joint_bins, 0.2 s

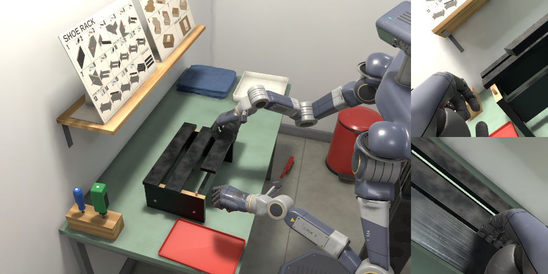R joints 16 48 -49 91 15 -91 38, 568 -83 200, -1 0 -100, 100 -2 -1, 53, tips 16 14 125, 20 82 125, 4 82 125, -12 82 121, -28 77 109. L joints 101 37 -115 114 5 -28 29, 502 219 159, 54 -9 -83, -82 14 -55, 7, tips 18 -31 106, 18 -63 108, 6 -44 74, -10 -40 66, -21 -39 60. Torso joints 641. Base. Camera 289 1013 1093, 25 -75 -62, -95 -32 0

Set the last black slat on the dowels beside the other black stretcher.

103 138 127 105 124 134 145 102 128 128 128 128 128 128 128 128 128 128 128 128 128 128 128 128 128 128 128 128 128 128 18 128 128 128 128 128 128 128 128 128 128 128 128 128 128 128 128 128 128 128
